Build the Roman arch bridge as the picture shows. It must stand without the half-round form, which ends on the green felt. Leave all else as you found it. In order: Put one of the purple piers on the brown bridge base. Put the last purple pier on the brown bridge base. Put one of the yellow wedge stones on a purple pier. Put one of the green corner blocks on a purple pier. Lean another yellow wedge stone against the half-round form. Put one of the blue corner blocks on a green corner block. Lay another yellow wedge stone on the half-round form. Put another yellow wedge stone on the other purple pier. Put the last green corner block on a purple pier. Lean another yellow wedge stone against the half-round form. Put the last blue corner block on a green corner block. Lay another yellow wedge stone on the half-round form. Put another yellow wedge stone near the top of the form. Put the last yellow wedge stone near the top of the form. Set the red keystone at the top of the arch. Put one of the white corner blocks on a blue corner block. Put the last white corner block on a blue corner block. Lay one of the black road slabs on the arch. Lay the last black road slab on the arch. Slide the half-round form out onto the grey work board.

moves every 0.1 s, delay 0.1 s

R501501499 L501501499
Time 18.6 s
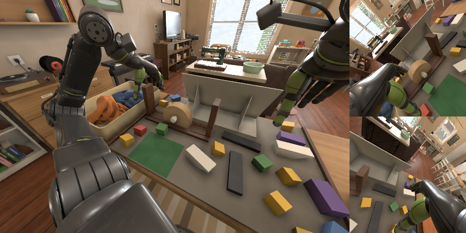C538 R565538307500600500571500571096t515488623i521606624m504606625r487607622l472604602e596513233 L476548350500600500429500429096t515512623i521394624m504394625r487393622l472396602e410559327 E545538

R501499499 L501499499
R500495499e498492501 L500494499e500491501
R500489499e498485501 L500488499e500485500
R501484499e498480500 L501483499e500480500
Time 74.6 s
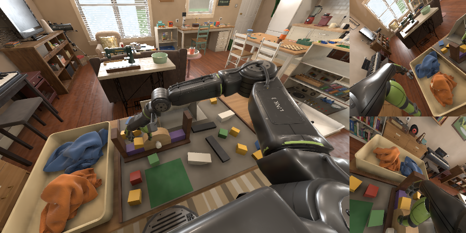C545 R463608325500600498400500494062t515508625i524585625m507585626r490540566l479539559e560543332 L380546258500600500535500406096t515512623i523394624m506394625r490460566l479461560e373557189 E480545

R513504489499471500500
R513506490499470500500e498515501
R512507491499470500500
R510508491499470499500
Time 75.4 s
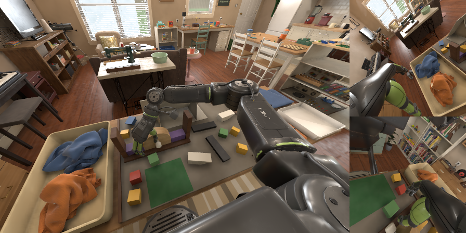C545 R472614317505600497446500416062t515508625i524585625m507585626r490540566l479539559e553559333 L380545258500600500535500406096t515512623i523394624m506394625r490460566l479461560e373556189 E480545

R505515496500471499500
R504517496500471499500
R503516498500471499500
R503516498500471499500e471503496
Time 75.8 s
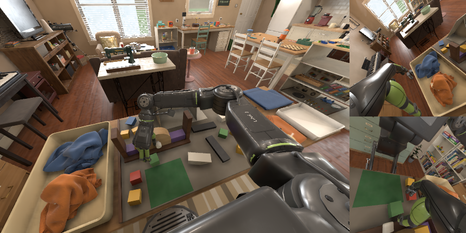C545 R474621316506600499482500402062t515508625i524585625m507585626r490540566l479539559e545563332 L380546258500600500535500406096t515512623i523394624m506394625r490460566l479461560e373557189 E480545

R502515498500471499500e471501495
R502515498501472499500e471500495
R501515499501475499500
R501511500500479500500
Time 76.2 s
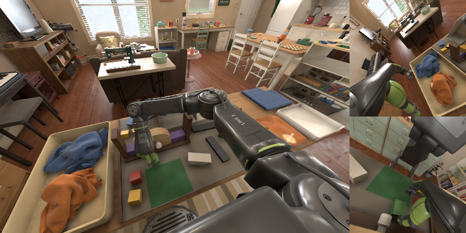C545 R474628316508600502529500404062t515508625i524585625m507585626r490540566l479539559e531565330 L380546258500600500535500406096t515512623i523394624m506394625r490460566l479461560e373557189 E480545

R502508499500485500500
R502506499501491500500
R501503499501495500500
hold
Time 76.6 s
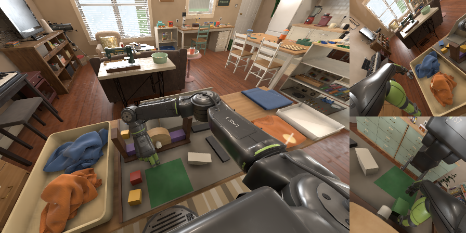C545 R475630316508600504544500410062t515508625i524585625m507585626r490540566l479539559e528567328 L381546258500600500535500406096t515512623i523394624m506394625r490460566l479461560e373557189 E480545

hold
R507492501
R515482502
R528474504e529481509
